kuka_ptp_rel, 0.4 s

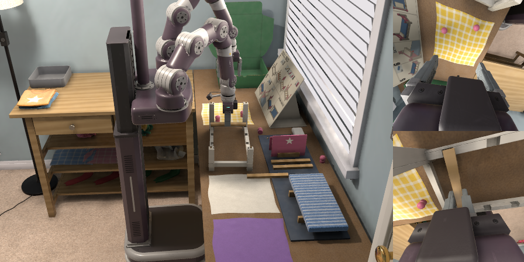R joints -43 45 24 99 1 11 49, 326 64 836, 1 1 -100, -11 -99 -1, 19. L joints 18 20 13 122 1 26 -108, 362 287 993, 0 -1 -100, -100 -1 0, 94. Torso joints 758. Base. Camera 50 -1794 1876, 6 86 -50, 100 -8 -2

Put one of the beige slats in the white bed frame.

R: PTP_REL {A1 0.17, A2 1.31, A3 0.05, A4 -1.09, A5 0.65, A6 -0.01, A7 -0.81}
R: GRIP(0.0)
